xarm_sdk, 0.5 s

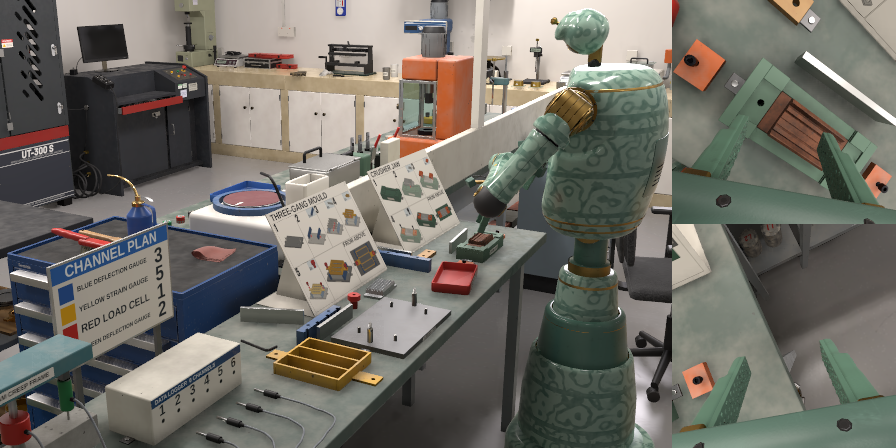R 326 -335 944, 42 -9 -90, -22 -98 0, 66. L 339 38 909, 31 1 -95, 40 -91 12, 66. Base. Camera -482 2400 1669, 47 -83 -29, -87 -49 -1
right.set_servo_cartesian([325.9, -335.0, 944.0, -179.9, -25.6, -12.5])
right.set_gripper_position(508)
left.set_servo_cartesian([338.5, 38.0, 908.8, 172.7, -16.5, 25.6])
left.set_gripper_position(508)
base.move(0.0, 0.0, 0.0)

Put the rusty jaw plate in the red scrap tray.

right.set_servo_cartesian([325.8, -335.0, 944.0, -179.8, -25.7, -12.5])
left.set_servo_cartesian([335.8, -5.2, 917.5, 180.0, -24.8, 0.3])
base.move(0.1, 0.0, 0.0)
